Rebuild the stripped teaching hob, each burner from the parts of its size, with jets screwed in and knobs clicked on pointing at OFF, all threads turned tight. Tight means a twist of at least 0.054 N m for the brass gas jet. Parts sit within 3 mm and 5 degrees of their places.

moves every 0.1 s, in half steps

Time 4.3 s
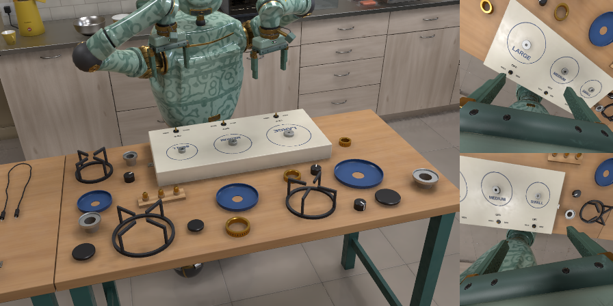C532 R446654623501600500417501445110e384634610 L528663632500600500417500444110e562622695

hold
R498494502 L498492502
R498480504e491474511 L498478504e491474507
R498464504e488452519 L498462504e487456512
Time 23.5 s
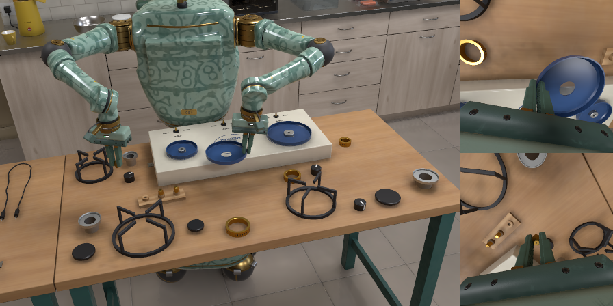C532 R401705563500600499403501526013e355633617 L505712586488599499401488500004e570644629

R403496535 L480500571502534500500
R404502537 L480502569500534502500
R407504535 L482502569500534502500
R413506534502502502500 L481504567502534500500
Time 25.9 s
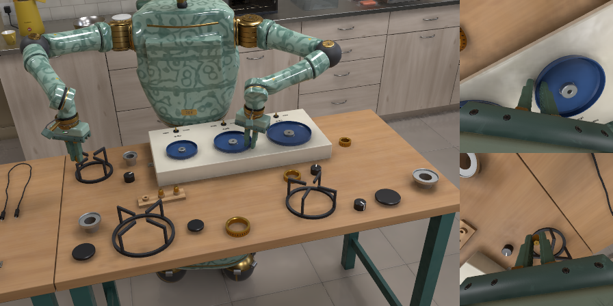C532 R369707575500600500404500527013e333633635 L510722611489599506411488543014e578650640

L498478500
L491460495
L467458476500496498500e474474463
L440466452498494496500e448476433
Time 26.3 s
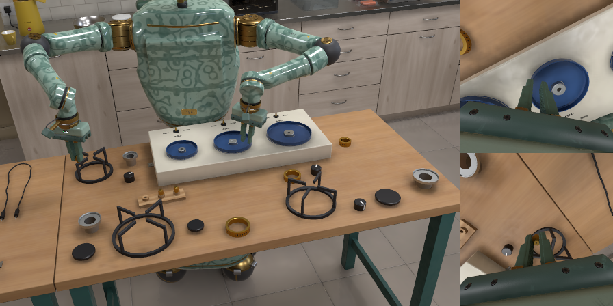C532 R369707575500600500404500527013e334633635 L505714607490599505410489541014e576646636

L425480440498494496500
L421490439500494496514
L418492437498494496500
L418496437498494496500
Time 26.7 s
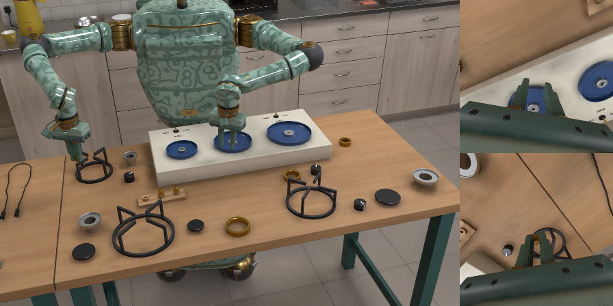C532 R369707575500600500404500527013e333633635 L488712593493600504408492537028e559644620

L418500437498492496500
L420500437498492498500
L420500437496494498500
L420502437496494496500
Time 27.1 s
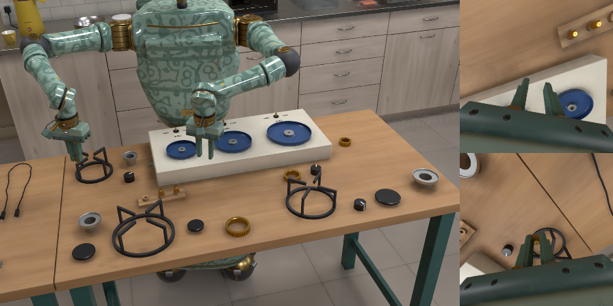C532 R369707575500600500404500527013e333633635 L470713579496600503406495533028e539644610

L418506437498494496500
L418514437498494496500
L425526440496494498500
L433536445496494498500
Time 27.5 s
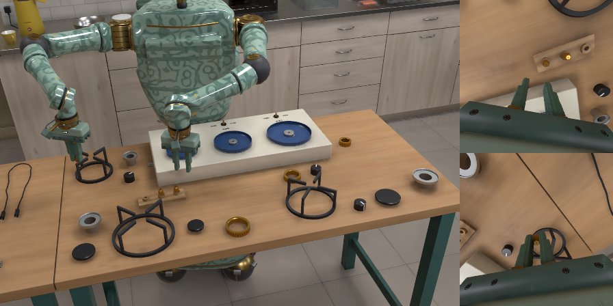C532 R369708575500600500404500527013e333633635 L454717566499600502404498528028e515647606

L456544465498494498500
L474546481498496498500
L491530491496498498500
hold
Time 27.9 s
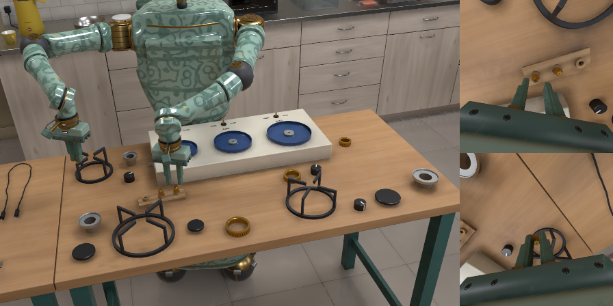C532 R369708575500600500404500527013e333633635 L448724562500600501403500526028e502653608

hold
hold
L504514498
L506528497
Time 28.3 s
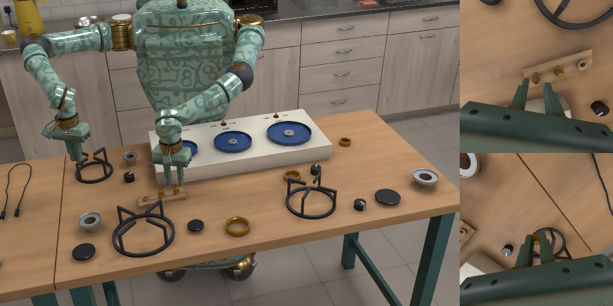C532 R369708575500600500404500527013e333633635 L449726562500600500403500526028e502654608

L504530500500498500500
L500524500
L498520500
L500512502
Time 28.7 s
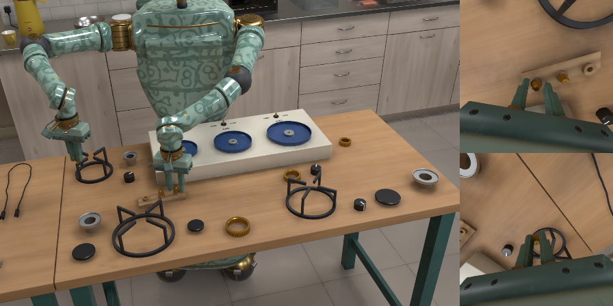C532 R369708575500600500404500527013e333633635 L449731561500600500403500525028e501658609

L502506502
hold
hold
L500498500500500502472
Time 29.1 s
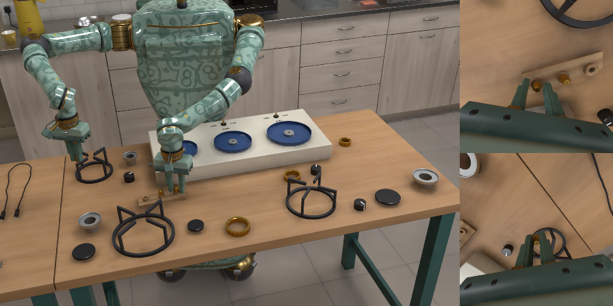C532 R369708575500600500404500527013e333633635 L449732562500600500403500525028e501658609

hold
hold
L500500502
L500496502
L500476502
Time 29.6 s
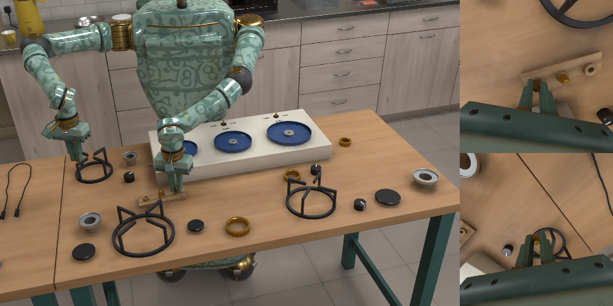C532 R369708575500600500404500527013e333633635 L449732562499600500403499525013e501658609

L500450500
L500422502
L500408502
L500412502e511444495
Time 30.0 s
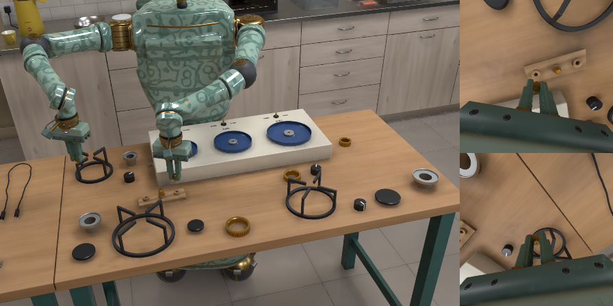C532 R369707575500600500404500527013e333633635 L449717562499600500403499525013e505650607

L500430502
L502462500
hold
L500498500
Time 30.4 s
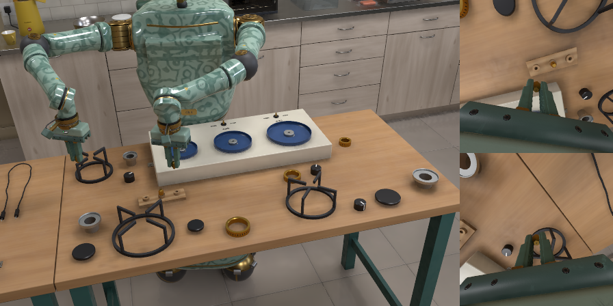C532 R369708575500600500404500527013e334633635 L449708561499600501403499525013e505644606

hold
hold
B499504499
B496512496
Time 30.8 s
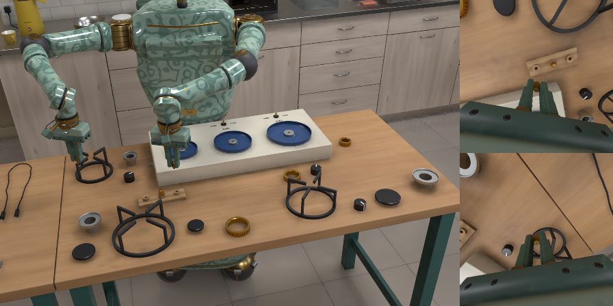C532 R369708575500600500404500527013e334633635 L449708562500600501403499525013e506644607

B494520493
L506498503498500500500 B491528491
B489535489
L502498502 B487542486
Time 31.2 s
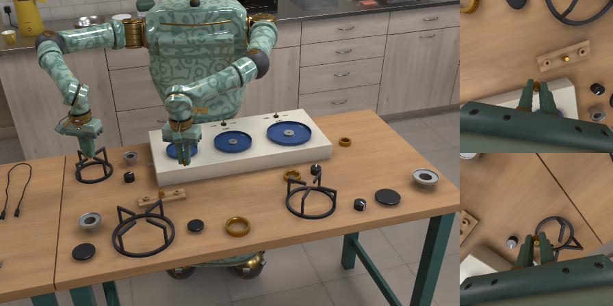C532 R379708582500600500405500530013e344633642 L459708566500600500404500528013e515644609

B486547484
B485551483
B484553483
B484556482
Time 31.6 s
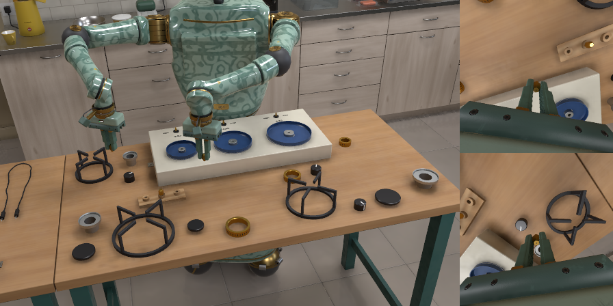C532 R396708592500600500406500535013e363633653 L474708572500600500406500533013e532644612

B484556482
B484554482
B484552483
B486548485
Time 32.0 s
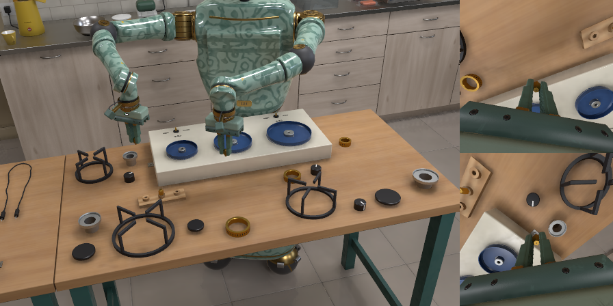C532 R414707602500600500408500540013e384633665 L491708578500600500407500538013e551644614

B487543486
B489536488
B491529490
B493522493
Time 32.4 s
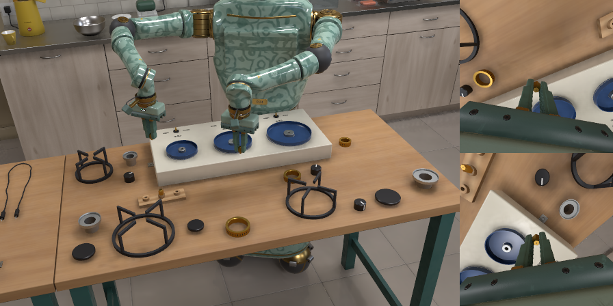C532 R425707608500600500410500543013e399633672 L502708581499600500409500541013e564644615

B495514496
hold
hold
hold
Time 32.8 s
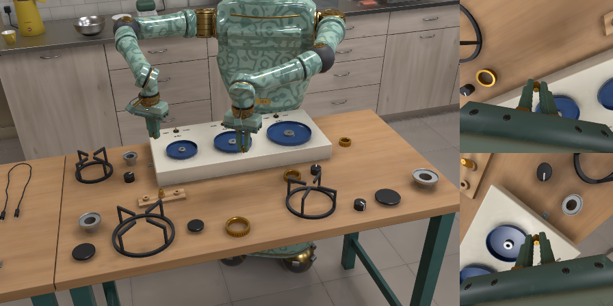C532 R427708608500600500410500543013e403633674 L503708581500600500409500541013e567644616

R524500497 L514498517500496500500 B500500500
R556500496 L534498536500490500500
R582504493 L550498553500484500500
R590514492 L560498566502480500500
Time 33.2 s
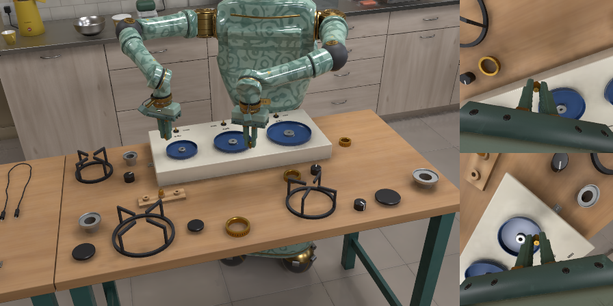C532 R440709607500600500410500543013e406633669 L511708590499600499406500533013e577642614

R574528494 L567498575502476500500
R550532496 L569500579502476498500
R524522499 L569500579502476498500
L569500579502476498500
